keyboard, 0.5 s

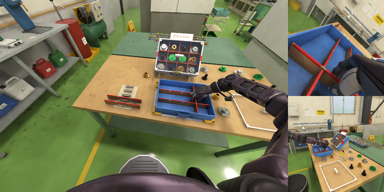R 325 497 361, -10 99 2, -97 -10 23, 11, tips 12 28 104, 20 52 106, 6 53 105, -9 35 48, -18 34 44. Base. Head 0 52. Camera 532, 0 79 62, 100 0 0

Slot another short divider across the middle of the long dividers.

> a12 r38 w3 e2 z4 ring 0 0 3 little 0 1 1
